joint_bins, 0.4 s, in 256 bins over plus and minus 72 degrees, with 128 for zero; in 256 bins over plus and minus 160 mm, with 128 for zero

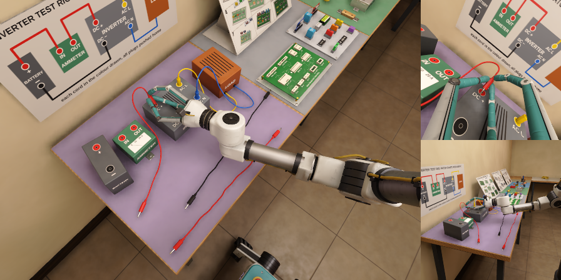R joints 9 21 -24 79 -53 -8 161, 736 -196 111, 96 18 -20, 20 -97 11, 12, tips 0 -10 199, 12 8 200, -10 8 199. Torso joints 463. Base. Camera 267 91 819, 28 -37 -88, -76 -65 3

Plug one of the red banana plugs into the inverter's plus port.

128 128 128 128 128 128 128 0 128 128 128 128 128 128 128 128 128 129 128 128 128
